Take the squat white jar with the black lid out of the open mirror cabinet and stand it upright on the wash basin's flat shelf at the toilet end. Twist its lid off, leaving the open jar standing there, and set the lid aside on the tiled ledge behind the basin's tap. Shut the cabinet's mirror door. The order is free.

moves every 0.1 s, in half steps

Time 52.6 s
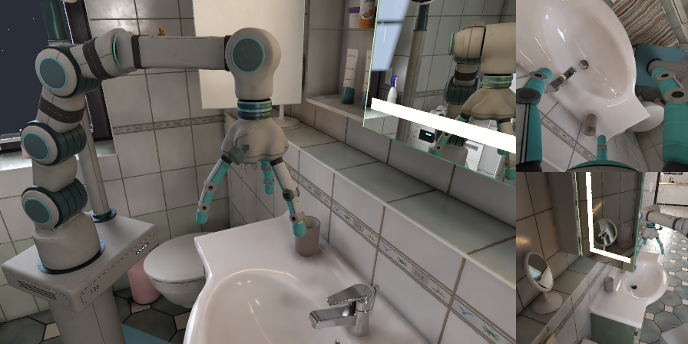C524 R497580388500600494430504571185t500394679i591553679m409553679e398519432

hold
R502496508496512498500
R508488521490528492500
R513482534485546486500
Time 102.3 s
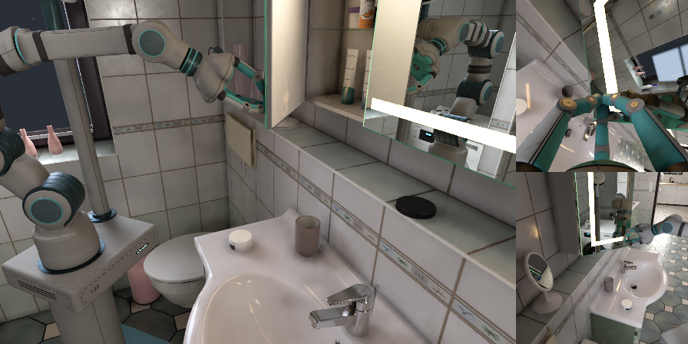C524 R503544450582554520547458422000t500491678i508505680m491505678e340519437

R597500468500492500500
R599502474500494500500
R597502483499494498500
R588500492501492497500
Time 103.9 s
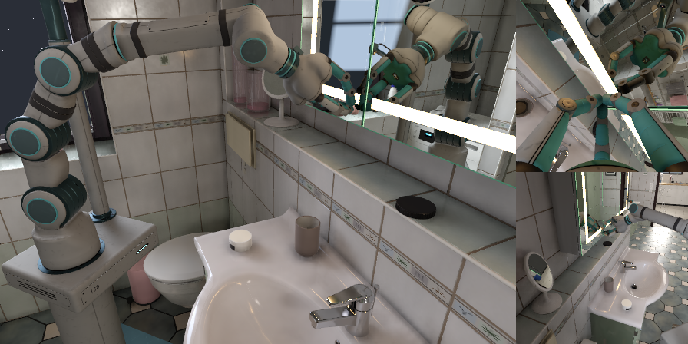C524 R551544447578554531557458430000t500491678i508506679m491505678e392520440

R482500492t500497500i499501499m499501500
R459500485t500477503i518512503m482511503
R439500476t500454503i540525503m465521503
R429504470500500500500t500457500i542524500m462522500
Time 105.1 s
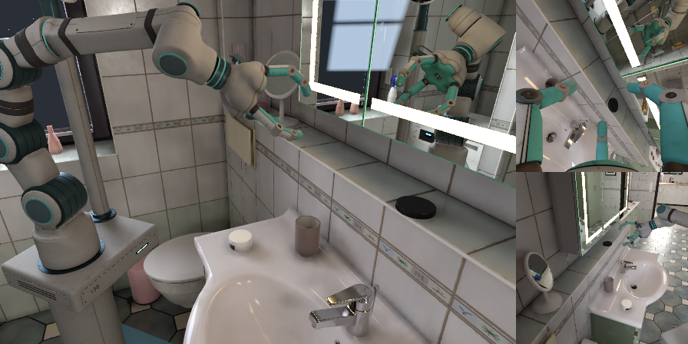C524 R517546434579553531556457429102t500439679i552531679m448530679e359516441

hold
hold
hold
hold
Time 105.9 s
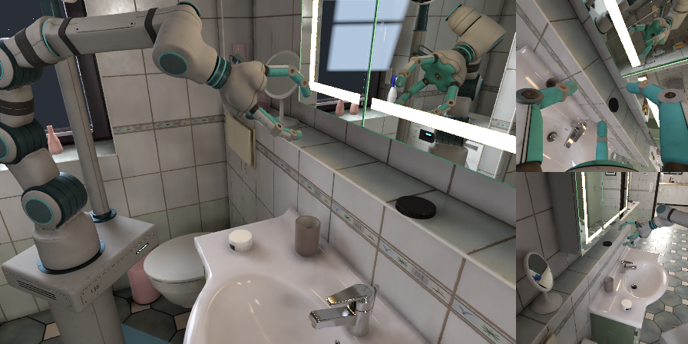C524 R517546434579553531557458429101t500440679i552530679m448530679e359516441

hold
hold
hold
hold
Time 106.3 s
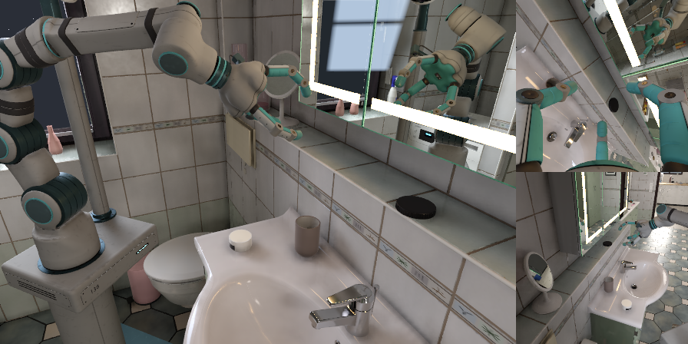C524 R517546434579553531557458429101t500440679i552530679m448530679e359516441

done
